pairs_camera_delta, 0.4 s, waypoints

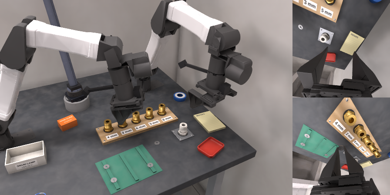R -85 75 826, 21 83 52, 11 -55 83, 17. L 187 13 875, -3 81 58, 80 -33 50, 75. Camera 607, -1 -83 -55

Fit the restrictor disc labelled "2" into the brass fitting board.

R: position x=-1 y=-27 z=+47 rotation rx=-0.1 ry=+9.9 rz=+8.5 grip=-2
